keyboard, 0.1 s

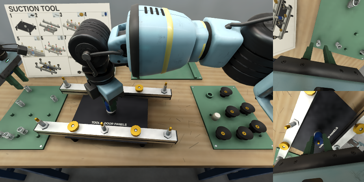R -86 338 231, 0 100 0, 67 0 -74, 26. L -465 371 358, 0 100 0, 7 0 -100, 33. Base. Head 0 50. Camera 1281, 0 76 65, 100 0 0

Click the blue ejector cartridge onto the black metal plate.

R> f4 x26
